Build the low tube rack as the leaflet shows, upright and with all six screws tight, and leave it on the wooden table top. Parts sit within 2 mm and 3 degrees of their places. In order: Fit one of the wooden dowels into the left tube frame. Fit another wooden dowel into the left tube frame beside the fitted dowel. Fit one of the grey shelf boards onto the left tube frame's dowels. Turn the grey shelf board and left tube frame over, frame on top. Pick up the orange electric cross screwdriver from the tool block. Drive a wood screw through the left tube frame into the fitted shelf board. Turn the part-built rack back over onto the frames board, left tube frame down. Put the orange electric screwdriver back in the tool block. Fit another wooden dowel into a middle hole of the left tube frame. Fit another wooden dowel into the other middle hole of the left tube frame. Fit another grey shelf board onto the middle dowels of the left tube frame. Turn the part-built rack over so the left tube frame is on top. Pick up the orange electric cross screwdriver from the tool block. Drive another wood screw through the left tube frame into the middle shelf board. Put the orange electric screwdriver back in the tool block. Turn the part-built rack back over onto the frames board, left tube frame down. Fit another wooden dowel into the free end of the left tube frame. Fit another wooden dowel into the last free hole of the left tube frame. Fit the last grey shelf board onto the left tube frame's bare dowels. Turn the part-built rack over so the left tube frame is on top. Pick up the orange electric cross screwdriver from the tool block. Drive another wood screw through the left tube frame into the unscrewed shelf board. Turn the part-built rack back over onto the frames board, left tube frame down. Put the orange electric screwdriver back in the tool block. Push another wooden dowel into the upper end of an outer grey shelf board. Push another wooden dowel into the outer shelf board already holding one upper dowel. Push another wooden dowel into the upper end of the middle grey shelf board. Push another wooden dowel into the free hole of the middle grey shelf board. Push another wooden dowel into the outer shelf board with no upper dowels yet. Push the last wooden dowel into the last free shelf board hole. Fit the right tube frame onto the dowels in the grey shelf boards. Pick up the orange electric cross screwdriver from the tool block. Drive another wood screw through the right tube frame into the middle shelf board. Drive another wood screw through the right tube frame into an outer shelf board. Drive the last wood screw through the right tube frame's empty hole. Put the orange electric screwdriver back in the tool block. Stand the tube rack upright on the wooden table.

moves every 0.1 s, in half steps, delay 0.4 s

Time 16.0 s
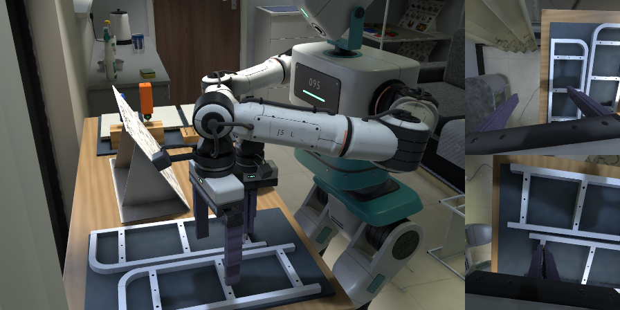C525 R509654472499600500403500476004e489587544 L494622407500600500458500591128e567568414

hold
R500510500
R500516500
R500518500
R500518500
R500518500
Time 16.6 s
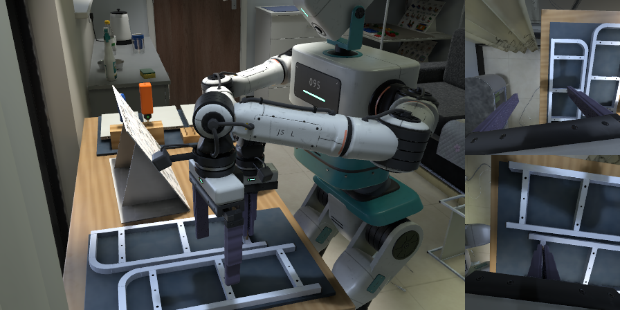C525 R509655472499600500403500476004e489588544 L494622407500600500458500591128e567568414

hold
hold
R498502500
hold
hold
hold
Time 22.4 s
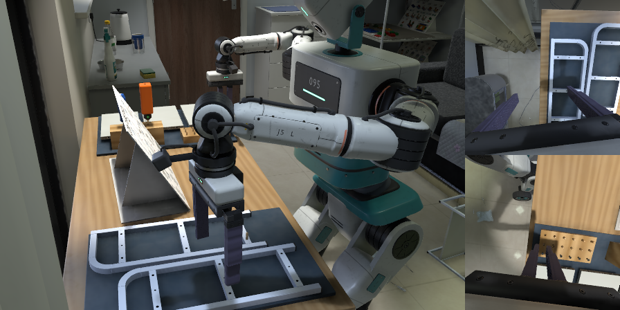C525 R491644646499600500403499474018e563576668 L494622407500600500458500591128e567568414

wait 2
R498506500
R498514500
R496522501
R496528501500498498500
R496528499
R496524499
R498520500
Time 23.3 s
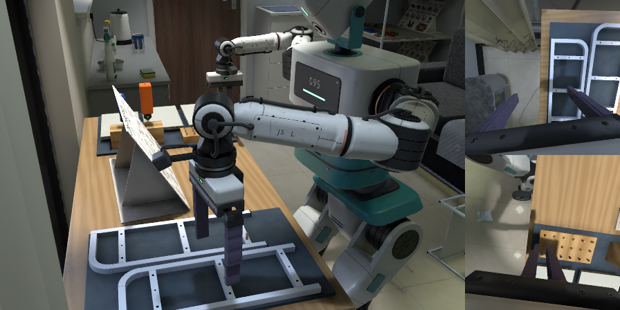C525 R490646646499600500403500474018e562576669 L494622407500600500458500591128e567568414

R500518500e500510500
R500512500e502508500
R500506500
R500504500
hold
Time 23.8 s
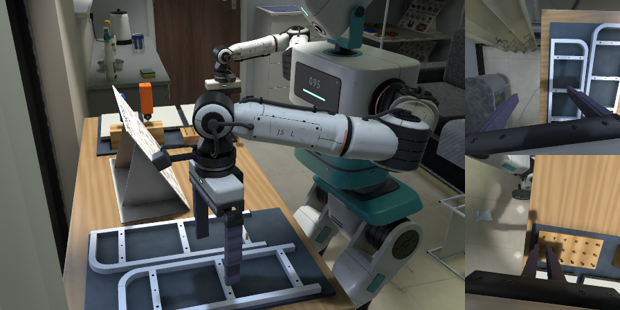C525 R490653646501600500404501473018e560576669 L494622407500600500458500591128e567568414

R500500500
hold
R500500500498500500482
R500500500
hold
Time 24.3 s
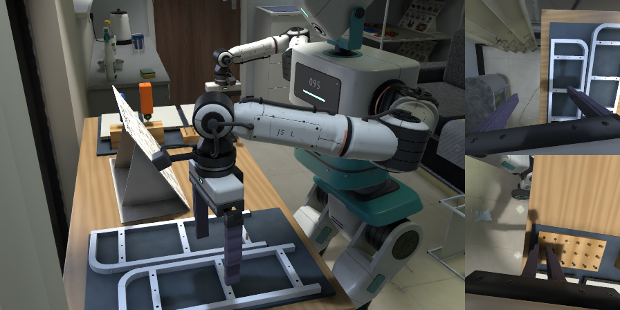C525 R489655646500600500404500473018e560577669 L494622407500600500458500591128e567568414

hold
hold
hold
R500498500
R500494500
R500486500
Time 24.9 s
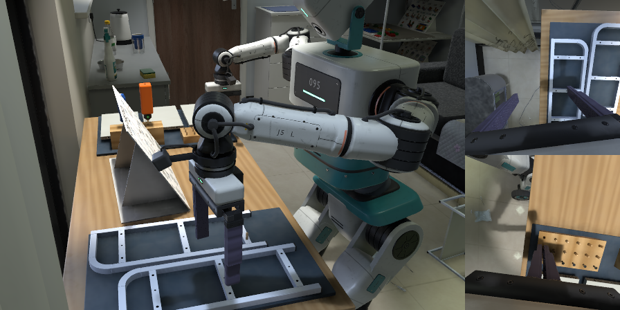C525 R490655646501600500404500473004e560577669 L494622407500600500458500591128e567568414

R500476500
R500466498
R500460492
R495458481
R488458455500498500500e473508505
R483460430500496500500
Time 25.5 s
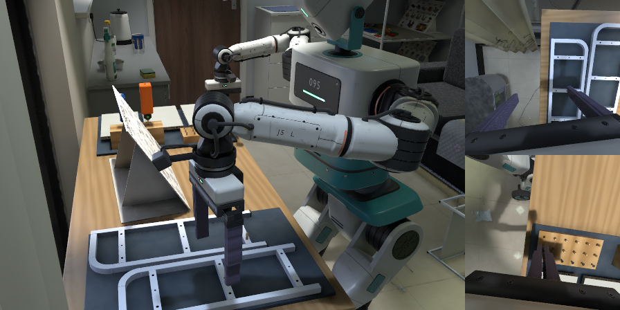C525 R489652646500600500404500473004e560576669 L494622407500600500458500591128e567568414

R478462408500496500500
R479464392500496500500
R481468386498496500500
R483472385498496498500e383514482
R485474383
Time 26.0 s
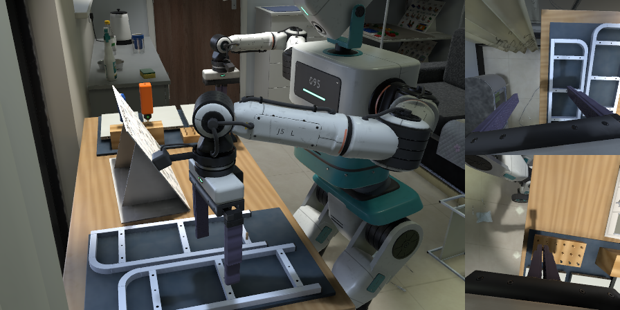C525 R487640636500600500404500472004e554577670 L494622407500600500458500591128e567568414

R487478384498498500500
R493482383496498499500
R496486381
R500490380
R504494381
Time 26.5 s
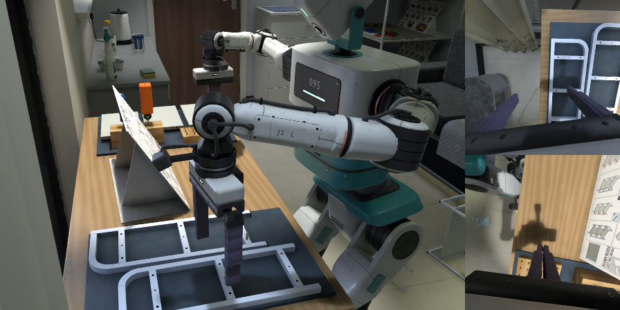C525 R482631605501600500405501469004e524579665 L494622407500600500458500591128e567568414

R508500381e409500400
R512504380e421498392
R516506381500500500500e432500385
R522510384e446486384 Le502500500
R524516384500500500500e461478385
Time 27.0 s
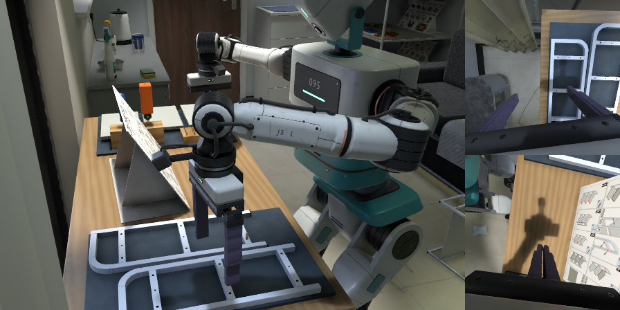C525 R482628572501600500405501468004e492581644 L494622407500600500458500591128e567568414

R527520387500500502500e471488383
R531524388500502502500e481496383
R533530390500502502500 L500500500
R536538393500502502500
R538544395498504502500
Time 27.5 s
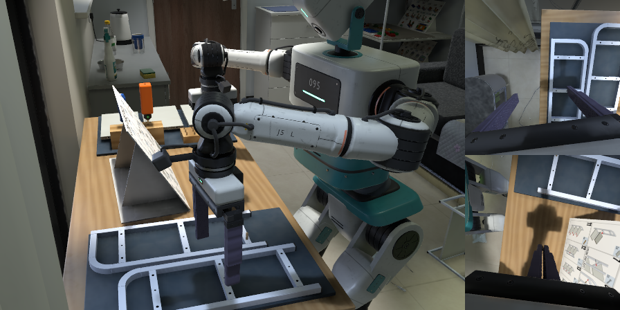C525 R487630540502600501405502468004e474578612 L494622407500600500458500591128e567568414

R538548403496506501500
R536548415494506499500
R526540438494504499500
R515526462496504501500
R507514483
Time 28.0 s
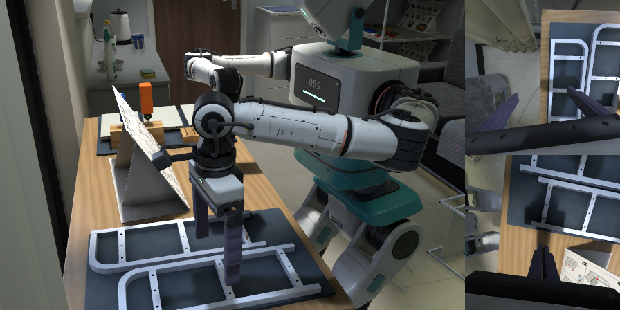C525 R497639510500600503404501471004e473580579 L494622407500600500458500591128e567568414

R503504494498500500500
hold
hold
hold
hold
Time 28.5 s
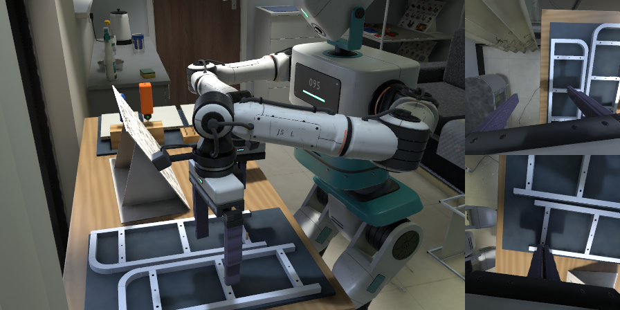C525 R503648495500600500403500475004e477584565 L494622407500600500458500591128e567568414

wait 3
R498508500
R498514500
R500522500
R500526500
R500524500
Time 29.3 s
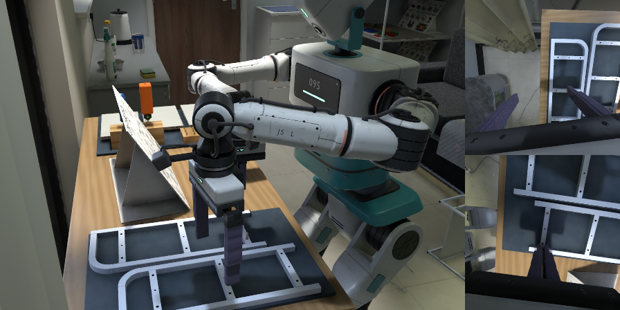C525 R503648495500600500403500475004e477584565 L494622407500600500458500591128e567568414

R500520500
R500514500
R500510500
hold
hold
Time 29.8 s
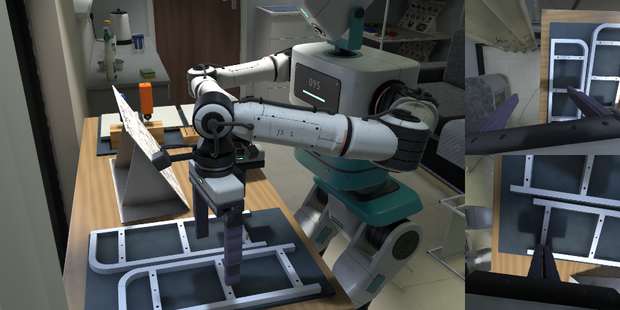C525 R503654495500600500403500475004e477587565 L494622407500600500458500591128e567568414

hold
hold
hold
R500506498
R500512498
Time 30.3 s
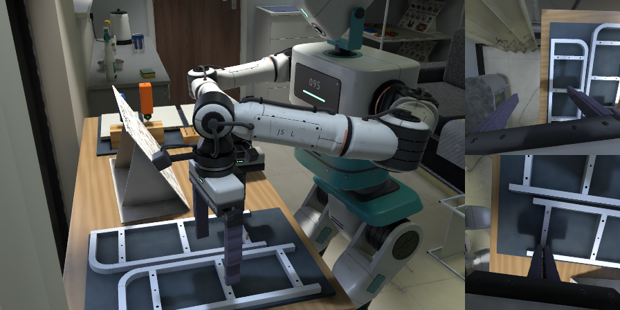C525 R503656495500600500403500475004e477588566 L494622407500600500458500591128e567568414

R500514500
R500514500
R500514500
hold
hold
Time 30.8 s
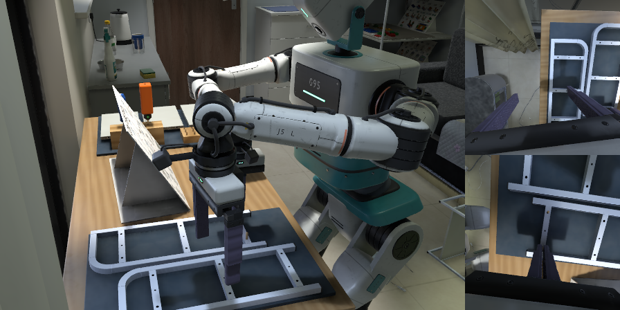C525 R503657495500600500403500475004e477589565 L494622407500600500458500591128e567568414

hold
R500500500
hold
hold
hold
hold
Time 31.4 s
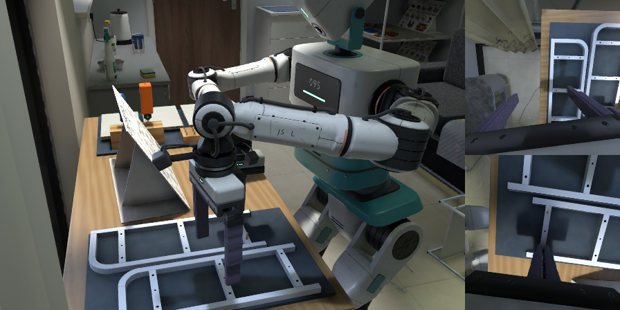C525 R503657495500600500403500475004e477589566 L494622407500600500458500591128e567568414

R498498500500500500540
R498498500500500500540
R500498500500500500540
R500498500500500500540
R500500500500500500540
R500502500500500500540
R500502500500500500540
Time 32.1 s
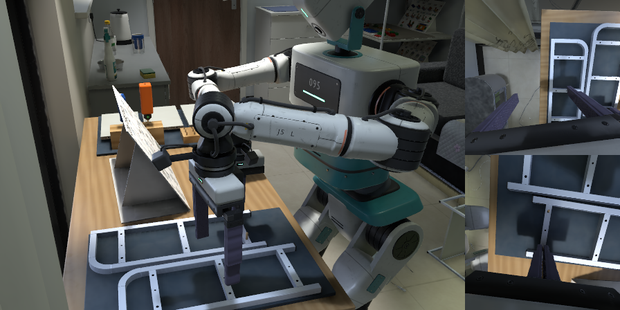C525 R503657495500600500403500475010e477589566 L494622407500600500458500591128e567568414

R500500500500500500540
R500500500500500500527
hold
hold
R500498500
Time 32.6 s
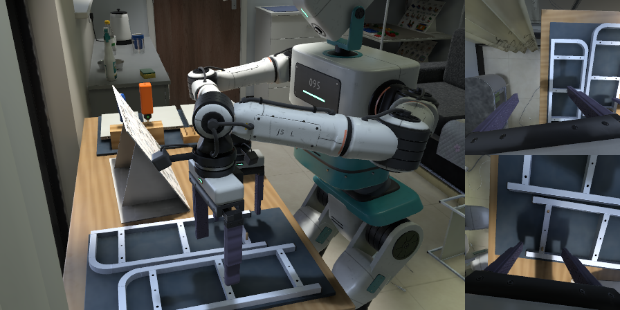C525 R503657495500600500403500475111e477589566 L494622407500600500458500591128e567568414

R500494500
R500480502
R497464504498502500500
R490454512488506498500
R478450529477510494500
R471448547465516489500
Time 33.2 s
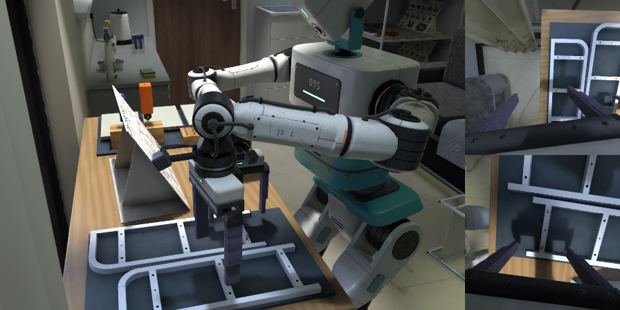C525 R503656495500600500403500475128e477589566 L494622407500600500458500591128e567568414

R467450567456520484500
R471454580455524477500
R478460587458526472500
R484464595461526468500
R491468602465526467500
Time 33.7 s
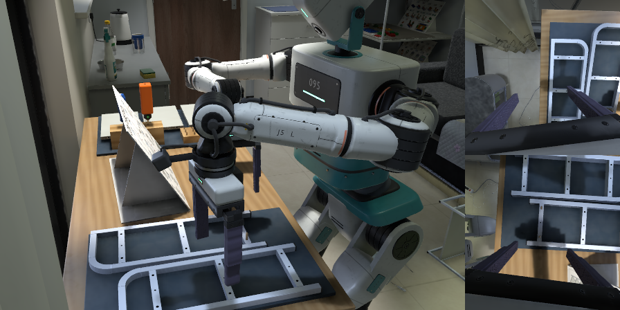C525 R498643503505597478401501484128e473586584 L494622407500600500458500591128e567568414

R497472605470526466500
R502476608474526463500
R506478611478526463500
R507480613480526464500
R507484613482526464500e630430553
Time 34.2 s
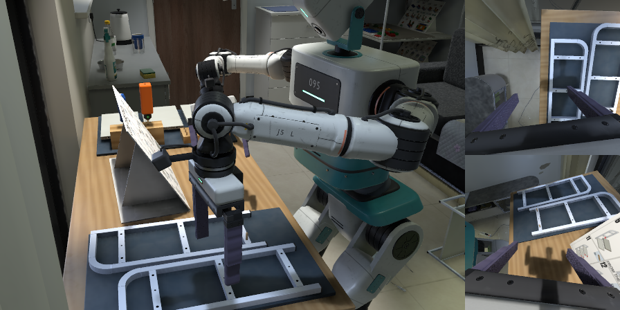C525 R493632529519578441404526504128e488591638 L494622407500600500458500591128e567568414

R509486614486526465500e618446532
R511488614488526465500
R513492614490526466500
R515496615494528468500
R515498617496528469500
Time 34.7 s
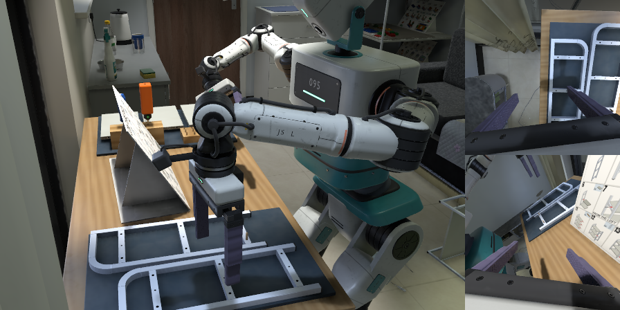C525 R495627560523557421421558519128e526573666 L494622407500600500458500591128e567568414

R515500617495530471500
R515504617495532471500e557480490
R514506619497534473500e545486490
R512508618497534475500e536486491
R510510618496536477500e528492493
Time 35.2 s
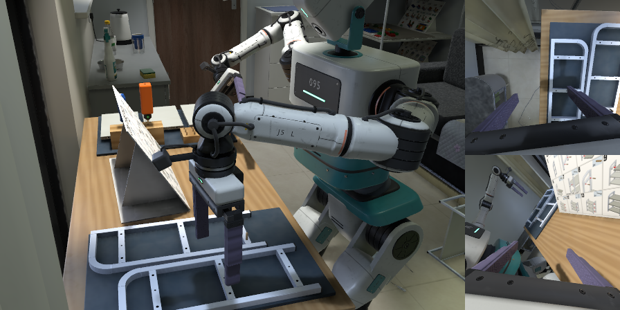C525 R498624592515544412449580532128e552562667 L494622407500600500458500591128e567568414

R508512618496540477500
R506514619495544481500
R504518621495546483500
R498520622494548487500
R494522621492550490500
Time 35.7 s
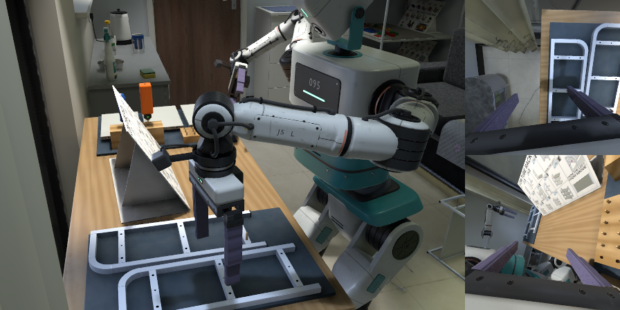C525 R501626624492539408481590540128e565557665 L494622407500600500458500591128e567568414

R489524622489552494500
R483526623488554498500
R474528619487556502500
R468532618486558508500
R461534613486556512500
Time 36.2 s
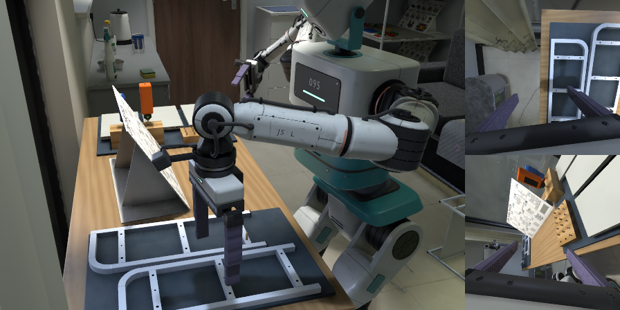C525 R500630657455536418510593535128e569561665 L494622407500600500458500591128e567568414

R456534604483552513500
R458530584486542512500
R467522559490530508500
R480514533495518505500
R492506513
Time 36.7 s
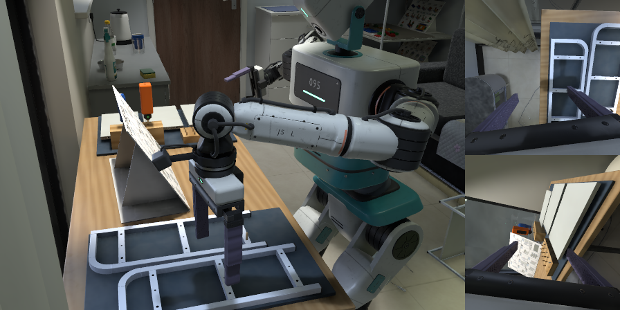C525 R492637690417522448517598514128e573579666 L494622407500600500458500591128e567568414

R497504504
hold
hold
hold
hold
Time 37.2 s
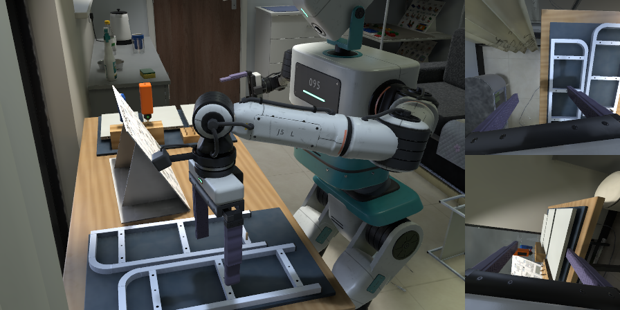C525 R487641701407513465512599505128e571592666 L494622407500600500458500591128e567568414

R496500497
R491502494
R491504494
R491504494
R491504494
R489502494
R491502494
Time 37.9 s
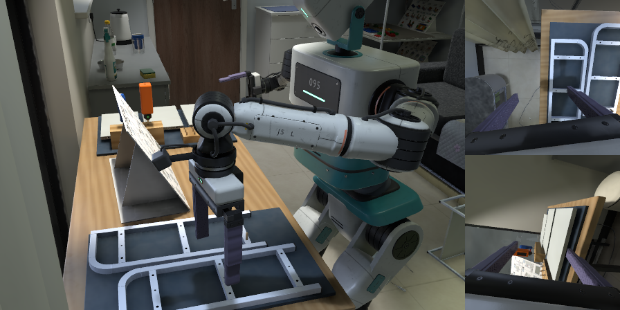C525 R486642700407513464512599505128e571592666 L494622407500600500458500591128e567568414

R491504494
R493504495
R494506497
R500506500
R500506500
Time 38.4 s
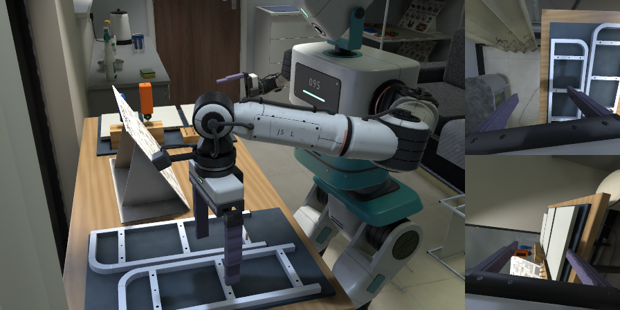C525 R483642699407513464512599505128e571592666 L494622407500600500458500591128e567568414

R500508500
R500508500
R500506500
R500508500
R500510500
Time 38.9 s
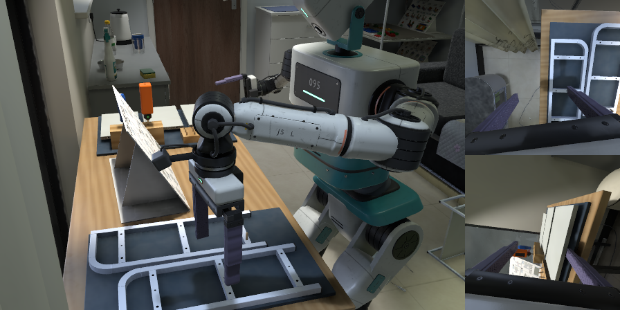C525 R482644698407513464512599505128e571593666 L494622407500600500458500591128e567568414

R500500500500500500500
R498500500
hold
hold
hold
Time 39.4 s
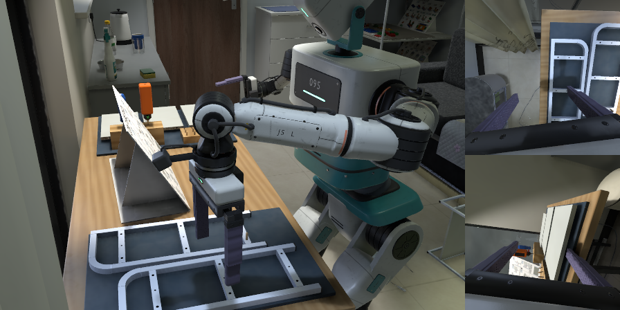C525 R482645698407513464512599505127e570594666 L494622407500600500458500591128e567568414

hold
hold
R489502496
R479504492
R474502489
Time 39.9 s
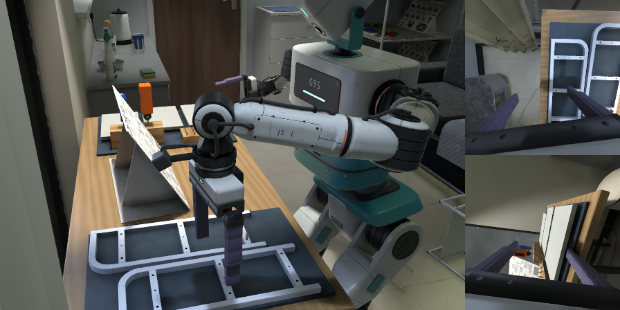C525 R482645698407513464512599505127e570594666 L494622407500600500458500591128e567568414

R472502489
R468502488
R468502486
R468502486
R468502486
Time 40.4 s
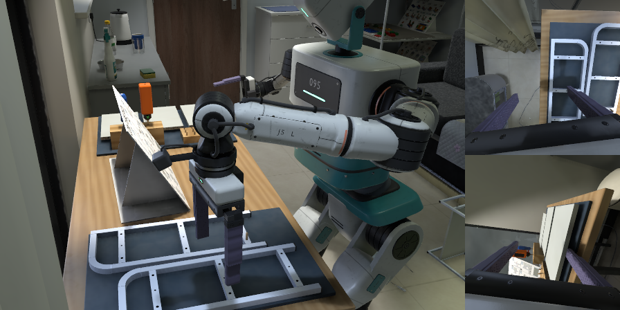C525 R480645697407514465513599505127e570593666 L494622407500600500458500591128e567568414

R468502486
R470502488
R472502489
R472502487
hold
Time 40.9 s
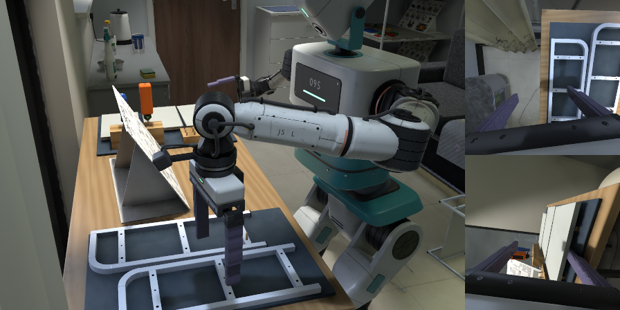C525 R474645695407514465513599505127e569592667 L494622407500600500458500591128e567568414

hold
hold
hold
hold
hold
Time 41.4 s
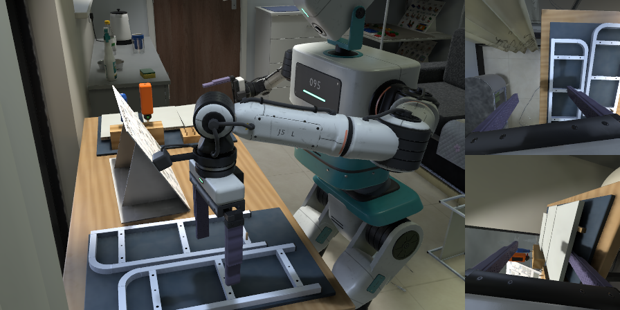C525 R469645693407514465513599505127e567592667 L494622407500600500458500591128e567568414

R491502494500498502460
R491502494500498502460
R491502496500500502460
R493500497497500504460
R500498500500500502460
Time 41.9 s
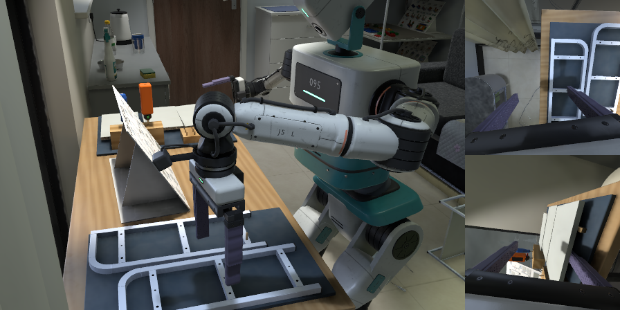C525 R469645693407514465513599505127e567592667 L494622407500600500458500591128e567568414

R500498500500500502460
R500498500500500502460
R502498500500500500460
R502498500500500500463
R500498500500500500500
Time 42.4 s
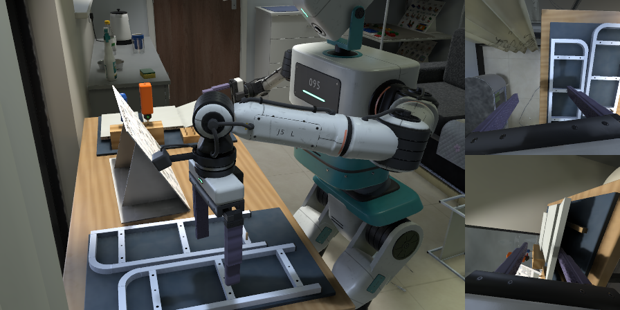C525 R468645692408514464513599505067e566593667 L494622407500600500458500591128e567568414

hold
R500494500
R502486500
R504480501
R504476501500500500500
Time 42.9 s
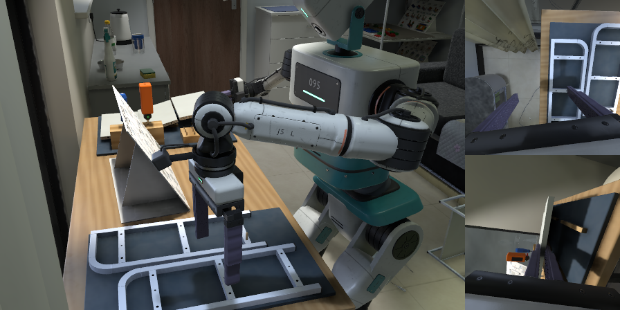C525 R468646693408514464513599505011e566593667 L494622407500600500458500591128e567568414

R504472503
R504474503
R502480502
R502488500
hold
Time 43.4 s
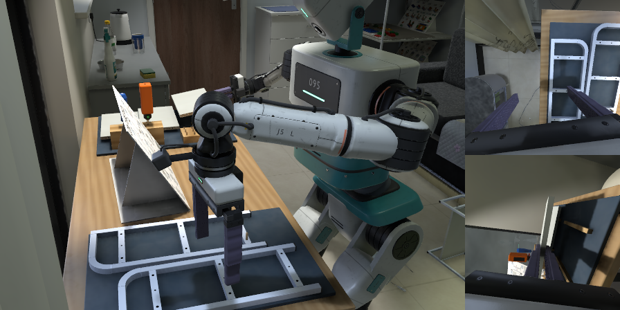C525 R468641693408515464514599505012e568590667 L494622407500600500458500591128e567568414

R500496500500502502500
R500498500
hold
hold
hold
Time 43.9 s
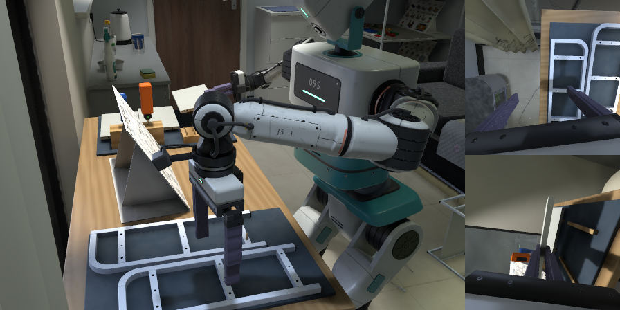C525 R469638693408515465514599505012e569587667 L494622407500600500458500591128e567568414

R500492498e496490501 L500494500e500494500
R500478498e498476502 L500480500e500480500
R500462500e500466500 L500464500e500466500
R500450502e502458498 L500452500e500456500
R500444500e504452499 L500448500e500452502
R500454498e502458498 L500456498e500458502
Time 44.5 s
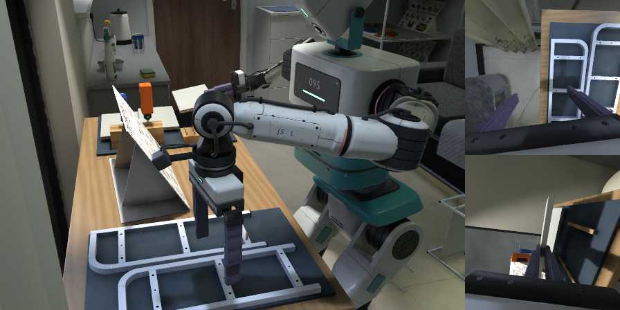C525 R469637693407515465514599505012e569586667 L494622407500600500458500591128e567568414

R500462498e500466500 L500464498e500466500
R500462500e500466500 L500464500e500464500
R500466500e500470500 L500470500e500466498
R500480500e498482500 L500482500e502474498
Re498498500
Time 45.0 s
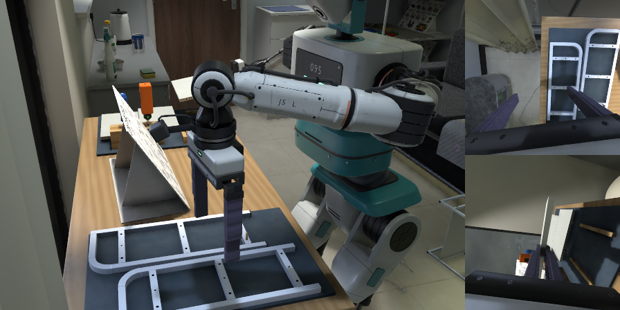C525 R469625693407515465514599505012e570573667 L494609407500600500458500591128e567556414

hold
hold
hold
R504496480496496501500 L502500500497502507460
R506496456490492498500 L502502500491504517460
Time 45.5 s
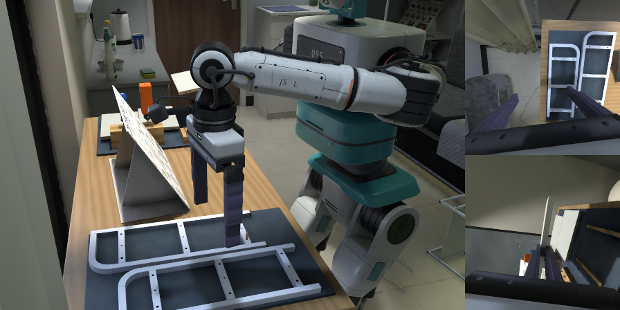C525 R469619693407515465514599505012e569567667 L494603407500600500458500591128e567549414

R512494427483486495500 L503504496484508530460
R517494399477482494500 L505504497478512541500
R518494383475480493500 L508504501475516546460
R519494377473478491500 L511504504474520550460
R519494375472476487500 L517506509474524550462
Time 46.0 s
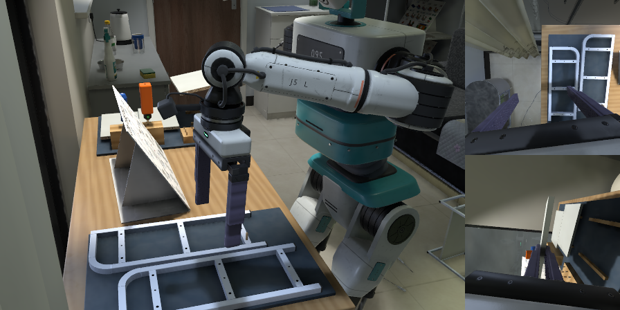C525 R469619687409515461516599501012e570566667 L494603407491599495460501591125e572550412

R520494373472474485500 L520506514475526546500
R520494373474474485500 L525506519475530544500
R520494373474476485500 L530508524475534544500
R521492376476476485500 L535508529476538540500
R521494376477476483500 L537508531477540538500
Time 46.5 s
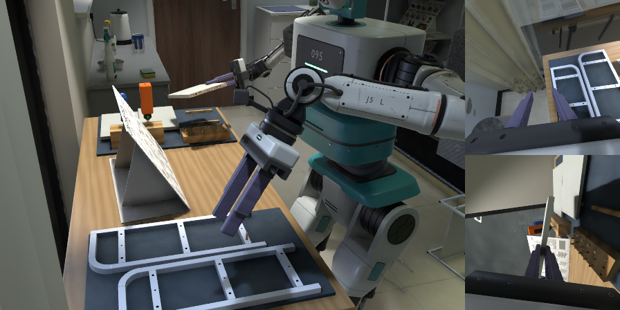C525 R475618654421512441529594481012e574558666 L497605408446581477474510596050e603557405

R521494376477474481500 L538510536477542536500
R521494378479474480500 L541514542478546532500
R523494378479474480500 L542514547478550530500
R523494378480476478500 L540514548480552529500
R521494378482476478500 L535514553483552523500
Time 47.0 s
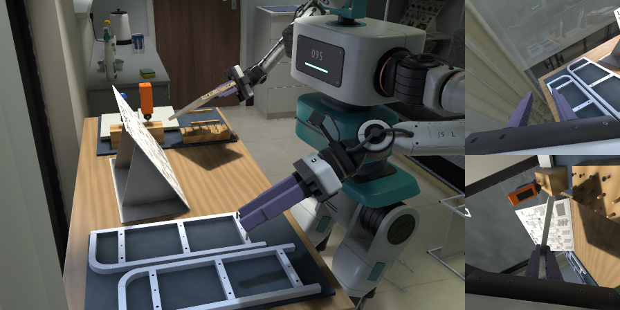C525 R480617619438508422549582470012e570553666 L506607415414549486500528596050e635562413

R521494378484474479500 L530512557486554520500
R522494380486474477500e430524505 L523512561493558515500
R522494380486474475500 L517512562500560510500
R522494380488474475500e390524490 L509512561506560501500e467510480
R521496380488474475500e376524479 L501510559513558494500e427538464
